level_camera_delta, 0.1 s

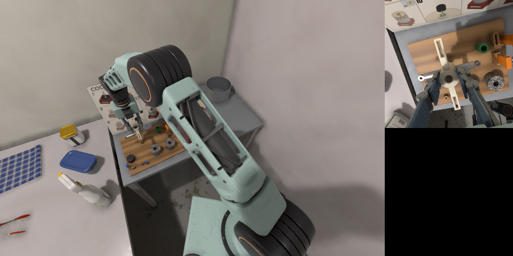R -285 624 456, 0 100 0, 87 0 49, 35. Base. Camera 769, 0 81 59, 100 0 0

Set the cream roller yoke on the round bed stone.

R527464509500501500465
